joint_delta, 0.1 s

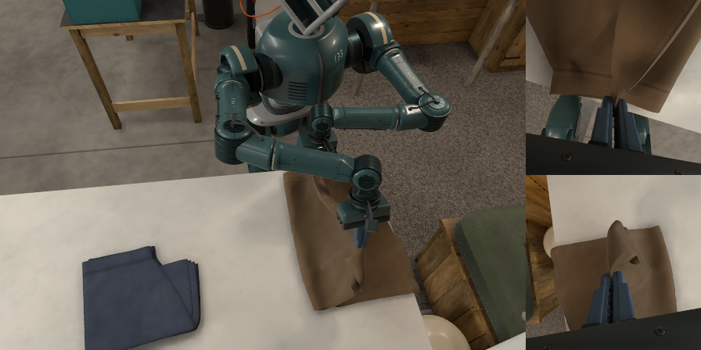R joints 106 22 -100 78 -92 80 66, 592 -104 210, 33 -4 -94, -17 -99 -2, 3. L joints 87 4 -93 118 -95 89 104, 255 -50 90, 0 0 -100, -17 -98 0, 5. Torso joints 351. Base. Camera 891 -486 1086, -53 22 -82, 38 93 0

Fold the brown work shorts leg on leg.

R500501500500500500500502 L500500500500500500501497 B501502501
